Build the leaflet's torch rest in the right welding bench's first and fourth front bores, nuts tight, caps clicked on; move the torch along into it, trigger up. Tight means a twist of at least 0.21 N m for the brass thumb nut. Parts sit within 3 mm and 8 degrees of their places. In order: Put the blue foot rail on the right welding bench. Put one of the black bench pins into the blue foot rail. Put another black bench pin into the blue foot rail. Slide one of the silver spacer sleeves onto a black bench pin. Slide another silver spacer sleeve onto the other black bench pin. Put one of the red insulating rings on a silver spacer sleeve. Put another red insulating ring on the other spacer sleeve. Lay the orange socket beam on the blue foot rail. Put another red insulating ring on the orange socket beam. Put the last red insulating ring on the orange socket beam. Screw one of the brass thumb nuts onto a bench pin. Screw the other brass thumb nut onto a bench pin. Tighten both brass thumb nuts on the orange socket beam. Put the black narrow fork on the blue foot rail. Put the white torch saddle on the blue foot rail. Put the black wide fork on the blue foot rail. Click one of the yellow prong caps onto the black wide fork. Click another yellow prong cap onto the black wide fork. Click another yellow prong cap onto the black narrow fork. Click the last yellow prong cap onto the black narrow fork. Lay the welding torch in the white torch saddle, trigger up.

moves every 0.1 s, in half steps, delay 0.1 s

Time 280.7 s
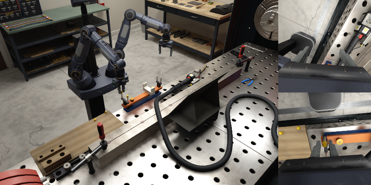C536 R458744586500600500577500563024e413643616 L550723694500600500586500449093e484642703

hold
R505486496
R499470493
R479460477
R457462458500502500503
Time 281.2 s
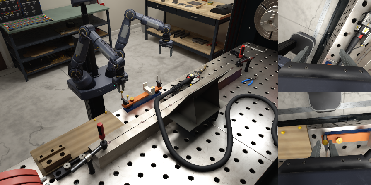C536 R457739585500600500577500563024e411642616 L550723694500600500586500449093e484642703

R440490444e393462512
R427520434e401468505
R421534431497500501500
R420536431
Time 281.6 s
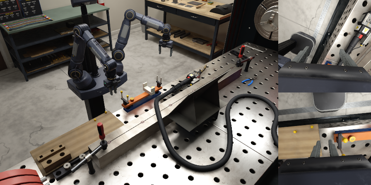C536 R442739574500600501578500563026e403639612 L550723694500600500586500449093e484642703

R421536431
R421534431
R420534431
R420538431
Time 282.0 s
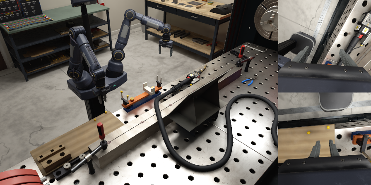C536 R424747561500600500578499563027e398639602 L550723694500600500586500449093e484642703

R431554439
R451564452e465492492
R471556470
R490540485
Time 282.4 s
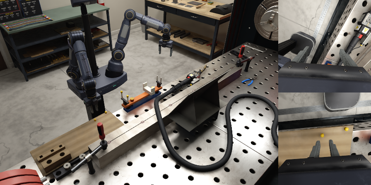C536 R411760551500600501578499563027e398643590 L550723694500600500586500449093e484642703

R497522489
R499508490499500502500
hold
R500500491
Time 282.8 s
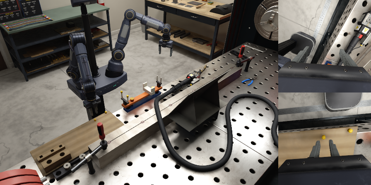C536 R410764551500600500578500563027e400645587 L550723694500600500586500449093e484642703

R501502489
R500510488
R498522487
R498538487
R498550487
